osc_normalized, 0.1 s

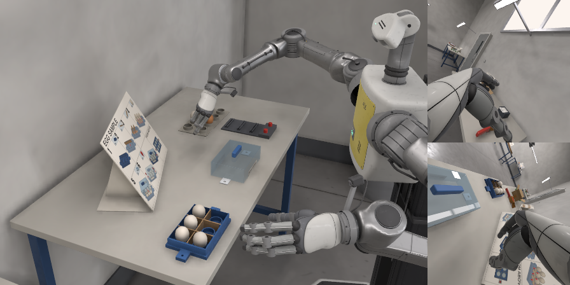R 672 -273 138, 45 2 -89, 2 100 3, 30, tips 13 18 134, 16 82 136, 6 47 80, -11 43 71. L 430 578 373, 89 -37 -26, -44 -86 -27, 104, tips 9 10 133, 25 -112 135, 7 -113 135, -11 -113 131. Base. Camera 460 1280 936, 8 -87 -48, -100 -10 1

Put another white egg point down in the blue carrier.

[0.023, -0.143, -0.003, -0.006, 0.006, -0.049, 0.43, 0.000, 0.000, 0.000, 0.000, 0.000, 0.000, 0.000, 0.000, 0.000, 0.000, 0.000, 0.000, 0.000, 0.000, 0.000, 0.000, 0.000, 0.000, -1.00, 0.000, 0.000, 0.000, 0.000, 0.000, 0.000, 0.000, 0.000, 0.000, 0.000, 0.000, 0.000, 0.000, 0.000, 0.000]
